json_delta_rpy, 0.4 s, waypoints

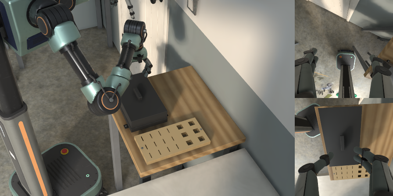R 357 -333 174, 4 -2 -100, 93 -36 4, 50, tips 0 -34 145, 12 33 146, -12 33 147. L 617 70 196, 0 0 -100, 0 -100 0, 126, tips 0 75 145, 12 -74 147, -12 -74 147. Base. Camera -438 -1237 1243, 48 51 -71, 73 -68 1

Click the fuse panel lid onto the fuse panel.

{"done": true}
